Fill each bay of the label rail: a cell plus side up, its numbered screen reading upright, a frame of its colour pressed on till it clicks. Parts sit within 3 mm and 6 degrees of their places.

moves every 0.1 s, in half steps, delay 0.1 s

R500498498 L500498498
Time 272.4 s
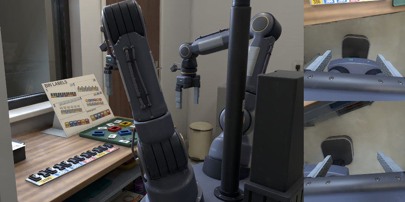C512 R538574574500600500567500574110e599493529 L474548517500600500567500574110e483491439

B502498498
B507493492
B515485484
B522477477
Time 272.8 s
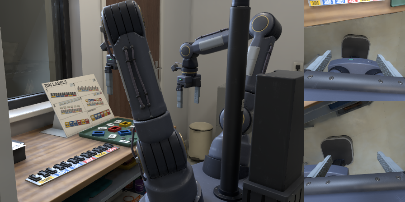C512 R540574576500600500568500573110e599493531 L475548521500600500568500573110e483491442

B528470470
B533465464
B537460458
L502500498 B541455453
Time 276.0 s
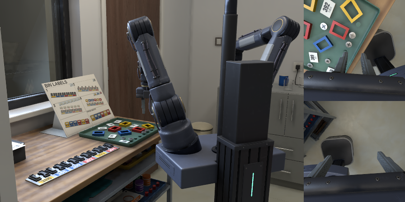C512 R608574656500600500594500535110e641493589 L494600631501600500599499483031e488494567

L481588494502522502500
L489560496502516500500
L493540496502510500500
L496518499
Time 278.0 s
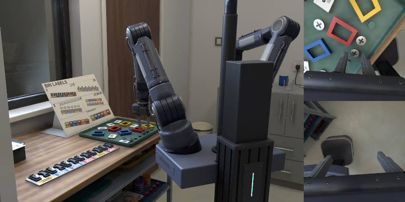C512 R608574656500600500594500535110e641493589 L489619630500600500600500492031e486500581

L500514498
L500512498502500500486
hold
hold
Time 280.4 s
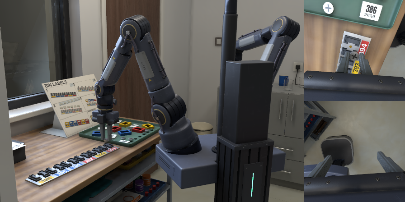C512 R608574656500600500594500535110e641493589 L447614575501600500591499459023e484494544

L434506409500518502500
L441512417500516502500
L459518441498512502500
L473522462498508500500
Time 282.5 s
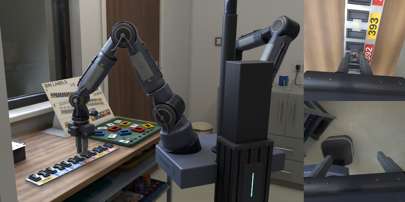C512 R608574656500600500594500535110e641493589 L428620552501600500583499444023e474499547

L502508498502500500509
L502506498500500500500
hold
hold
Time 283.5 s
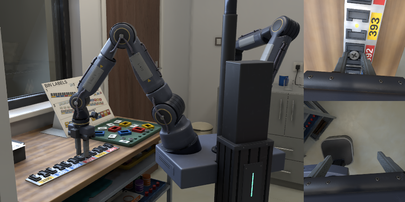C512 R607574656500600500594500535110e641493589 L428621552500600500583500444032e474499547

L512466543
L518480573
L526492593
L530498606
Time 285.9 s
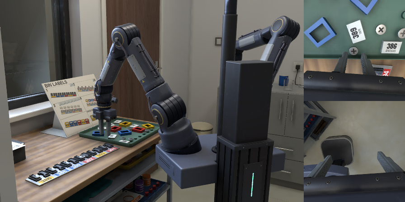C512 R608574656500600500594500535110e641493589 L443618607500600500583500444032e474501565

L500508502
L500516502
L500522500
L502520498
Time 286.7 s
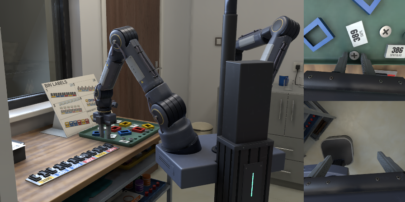C512 R608574656500600500594500535110e641493589 L443624607500600500583500444032e471503569

hold
L500498500500500500486
hold
hold
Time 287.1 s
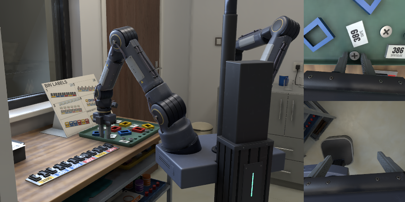C512 R608574656500600500594500535110e641493589 L443624607500600500583500444032e471503569

hold
hold
hold
L502486498500500500492
L502464498
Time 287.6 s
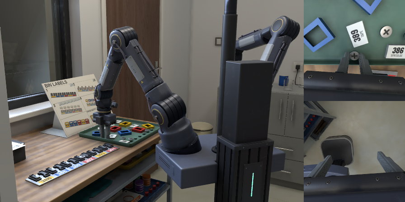C512 R608574656500600500594500535110e641493589 L443624608500600500583500444023e471503569

L498450487
L492452470
L482466446
L474484426
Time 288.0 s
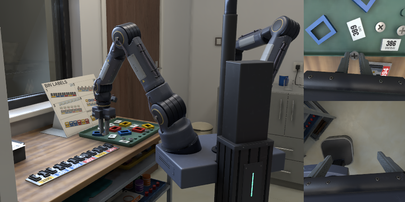C512 R608574656500600500594500535110e641493589 L442616605500600500583500444023e475500562

L469496408
L469500400
L467500398
L467498400
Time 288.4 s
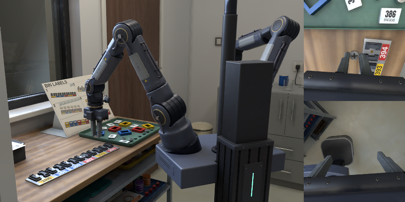C512 R608574656500600500594500535110e641493589 L435614586500600500583500444023e477497553

L467498400
L467498398
L465500397
L467500400
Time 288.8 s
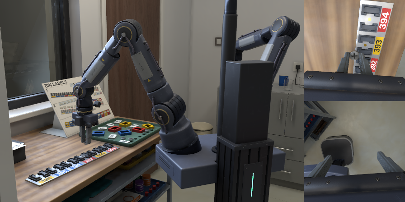C512 R608574656500600500594500535110e641493589 L428614564500600500583500444023e477497547

L468502402
L472508413
L476516426
L485522452
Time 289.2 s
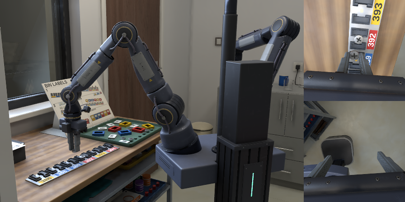C512 R608574656500600500594500535110e641493589 L420615544500600500583500444023e474499545

L491518472
hold
hold
hold
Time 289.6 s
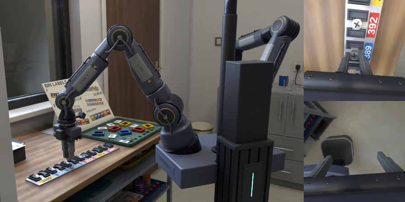C512 R607574656500600500594500535110e641493589 L418618537500600500583500444023e470501545

hold
hold
hold
L502500500
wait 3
L500506498
L500514498
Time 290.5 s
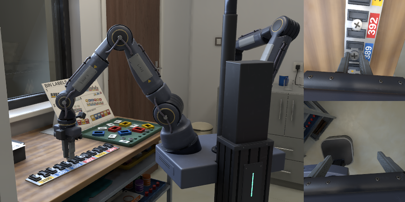C512 R607574656500600500594500535110e641493589 L418618537500600500583500444023e470501545

L500516498
L502514498500500500510
L502508500500500500509
L502504500
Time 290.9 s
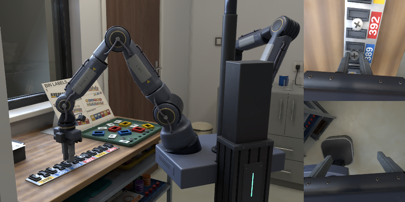C512 R607574656500600500594500535110e641493589 L418622537500600500583500444023e467503545

hold
hold
hold
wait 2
L500480500
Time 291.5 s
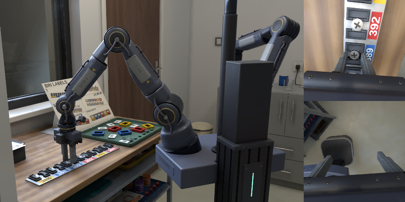C512 R607574656500600500594500535110e641493589 L418622537500600500583500444032e467503545

L504460503
L513456515
L529464530
L545480550
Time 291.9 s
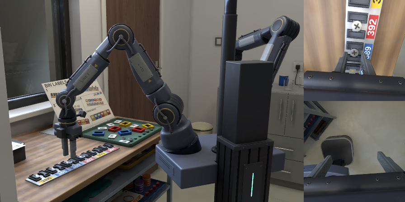C512 R607574656500600500594500535110e641493589 L419616538500600500583500444032e472500545

L558492569
L564500578
L568500581
L571498583502500500500
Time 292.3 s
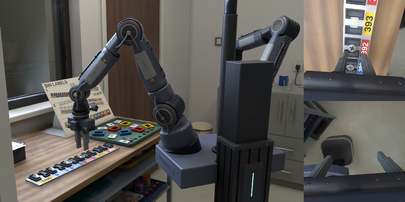C512 R608574656500600500594500535110e641493589 L430614552500600500583500444032e480496543

L570498581
L569498583
L569500583
L571500583
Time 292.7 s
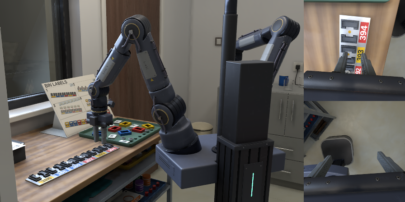C512 R608574656500600500594500535110e641493589 L446614570500600500583500444032e485493542

L571500583
L569498583
L570500581
L562506576
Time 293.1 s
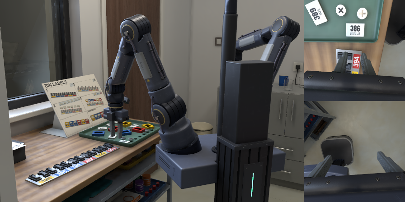C512 R608574656500600500594500535110e641493589 L461614588500600500583500444032e484494545

L556514566
L541520549
L525522529
L513514515
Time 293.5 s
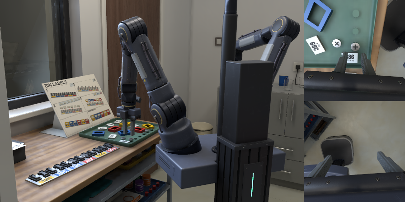C512 R608574656500600500594500535110e641493589 L473617602500600500583500444032e481496556

hold
hold
hold
hold
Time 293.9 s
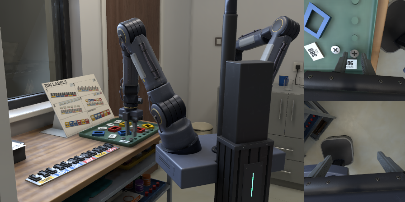C512 R608574656500600500594500535110e641493589 L475618604500600500583500444032e480496559

hold
hold
L499500496
hold
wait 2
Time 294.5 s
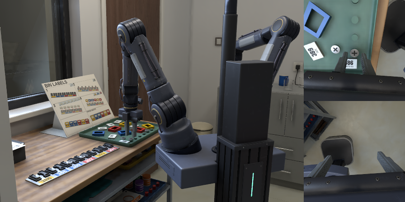C512 R608574656500600500594500535110e641493589 L474619604500600500583500444032e480496559

L500510498
L500520498
L500520498
L500512498
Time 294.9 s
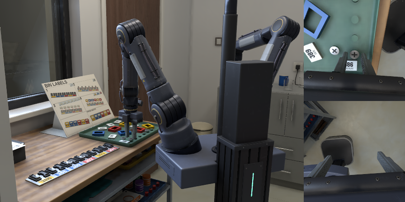C512 R608574656500600500594500535110e641493589 L474621604500600500583500444032e479497561

hold
L500500498
L500498498500500500486
hold
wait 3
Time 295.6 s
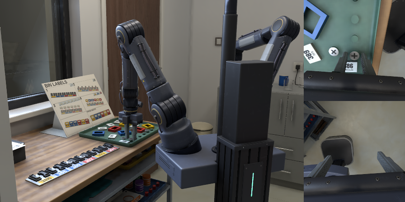C512 R608574656500600500594500535110e641493589 L474623604500600500583500444032e478498562

hold
L500496498
L500476498500500500492
L499456496
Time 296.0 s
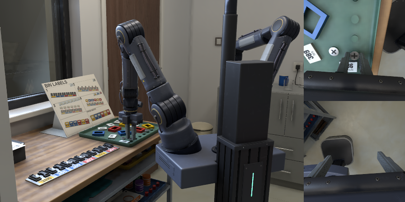C512 R608574656500600500594500535110e641493589 L474622604500600500583500444023e478498562

L487456483
L472470468
L451484449
L438496435
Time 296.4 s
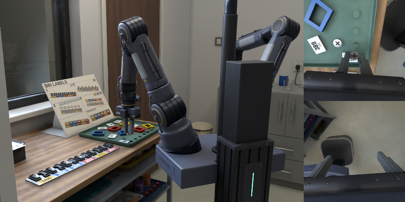C512 R608574656500600500594500535110e641493589 L471614601500600500583500444023e482495552

L430500423
L427498418
L426498420
L426500420
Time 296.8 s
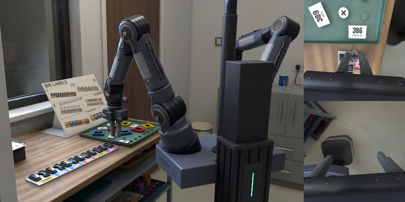C512 R608574656500600500594500535110e641493589 L456614586501600500583500445023e484494545

L431506425
L441512435
L454518452
L472522468
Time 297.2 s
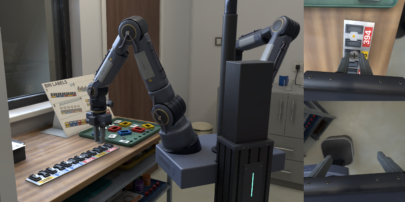C512 R608574656500600500594500535110e641493589 L441615570501600500583500445023e482495544

L489514486
L497504495
hold
hold
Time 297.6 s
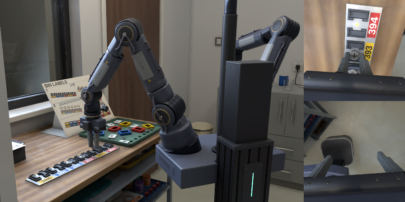C512 R608574656500600500594500535110e641493589 L437618566500600500583500445023e478496546

hold
hold
L504498501
hold
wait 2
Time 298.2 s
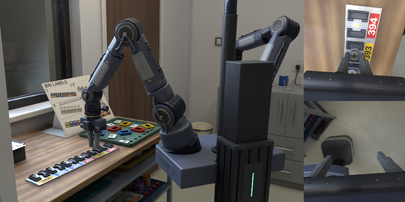C512 R608574656500600500594500535110e641493589 L438618566500600500583500444023e479496546

L500508498
L501516496
L500516498
L502512498500500500510
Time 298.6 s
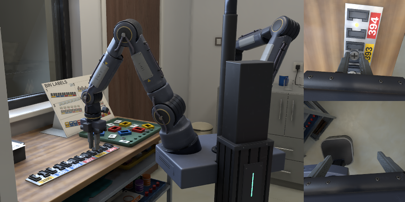C512 R608574656500600500594500535110e641493589 L438621566500600500583500444023e477497547

L502508498500500500509
L500506498
hold
hold
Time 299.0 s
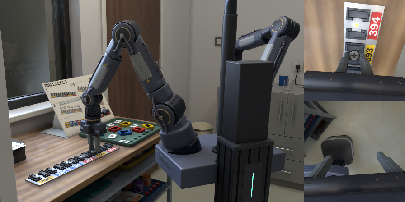C512 R608574656500600500594500535110e641493589 L438622566500600500583500444031e476498548

hold
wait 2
L502478500
L504460503
L511456516
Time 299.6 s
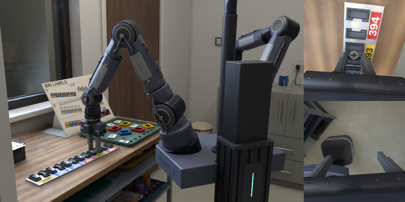C512 R607574656500600500594500535110e641493589 L438621566500600500583499445032e477497547

L521466537
L535482560
L546494576
L552498588
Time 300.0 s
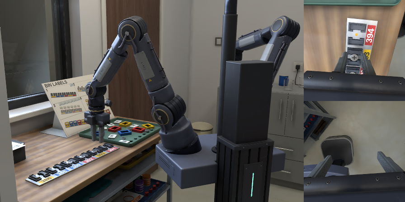C512 R608574656500600500594500535110e641493589 L442614574500600500583500445032e482495545

L553498592
L555498594
L555500592
L550506587
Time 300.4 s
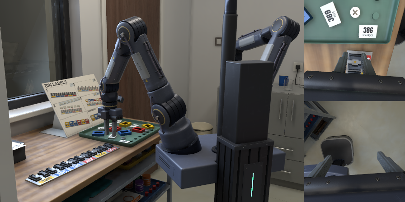C512 R608574656500600500594500535110e641493589 L454614593500600499583500444032e480495550

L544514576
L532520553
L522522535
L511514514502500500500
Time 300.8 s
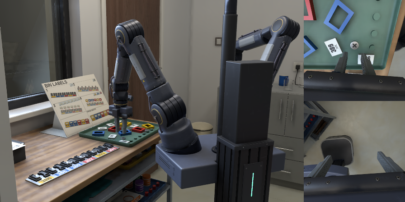C512 R608574656500600500594500535110e641493589 L463617610500600499583499444032e477498562

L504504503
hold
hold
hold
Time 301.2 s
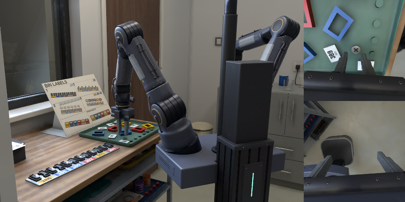C512 R608574656500600500594500535110e641493589 L464618612500600500583500445032e477499564

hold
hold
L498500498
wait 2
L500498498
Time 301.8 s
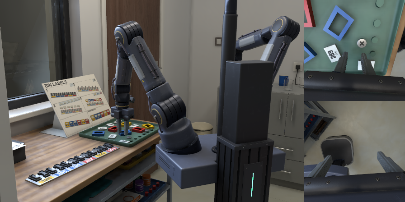C512 R608574656500600500594500535110e641493589 L464619612500600500583500444032e477499564

hold
L506488499500504500500
L514472503500512500500
L521474508500522500500
L528494512500530500500
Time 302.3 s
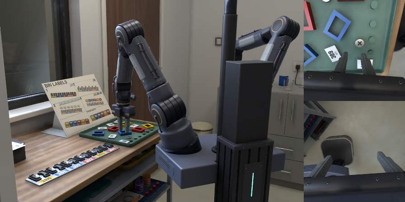C512 R608574656500600500594500535110e641493589 L466615613500600500579500439032e478498562

L528512512500530500500
L521522508500522500500e499506526
L512520502500512500500
hold
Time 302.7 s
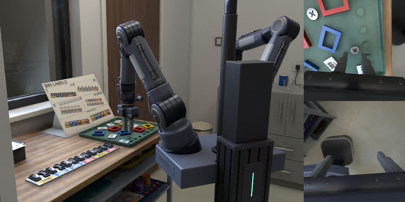C512 R608574656500600500594500535110e641493589 L471618615500600500567500425032e478498565

L502500498
hold
hold
L500516500
L500532500
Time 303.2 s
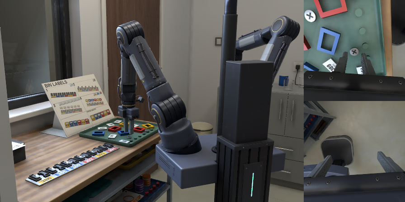C512 R608574656500600500594500535110e641493589 L471618615500600500566500425032e478499566

L500528498
L500516498
L500506498
hold
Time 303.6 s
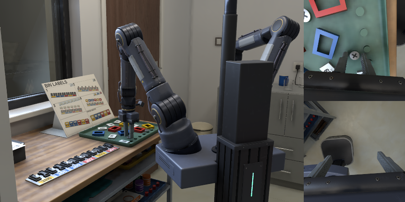C512 R608574656500600500594500535110e641493589 L471624615500600500566500425032e476501571

hold
L500498498500500500486
hold
hold
hold
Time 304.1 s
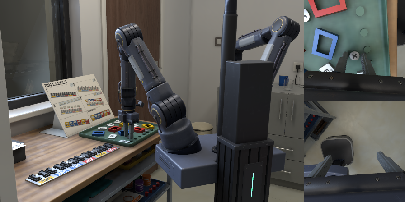C512 R608574656500600500594500535110e641493589 L471624615500600500566500425029e476501571

hold
hold
L500496498500500500492
L500476498
L499454496
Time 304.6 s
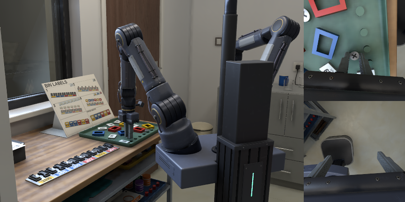C512 R608574656500600500594500535110e641493589 L471624615500600500566500425023e476501571

L489450482500496500500
L477460463500492500500
L461476439500488500500
L450492423500484500500
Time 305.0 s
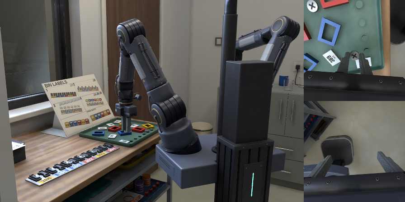C512 R608574656500600500594500535110e641493589 L467614610500600500569500428023e479497561

L440498411500480500500
L441500409500480500500
L445504416500482500500
L452510425500484500500
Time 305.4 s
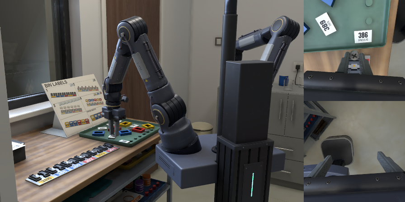C512 R608574656500600500594500535110e641493589 L455614591500600501579500438023e481495550

L462518444500488502500
L476522465498494502500
L491516484
L497504493500498500500
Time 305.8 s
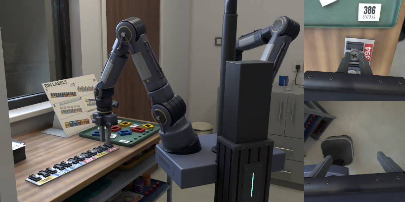C512 R608574656500600500594500535110e641493589 L447618581500600500583500444023e480496548

hold
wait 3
L502500500
hold
L502498500
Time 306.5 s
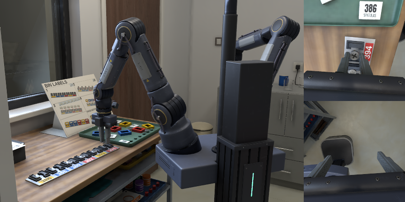C512 R608574656500600500594500535110e641493589 L447618580500600500583500445023e479496549

hold
hold
hold
L500508498
L500516498
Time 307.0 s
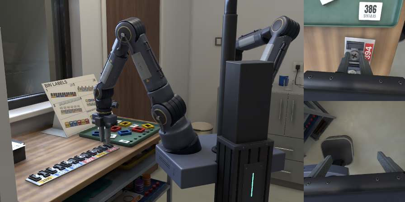C512 R608574656500600500594500535110e641493589 L447618581500600500583500445023e479496549

L500516498
L500512498500500500510
L502508498500500500509
L502506498
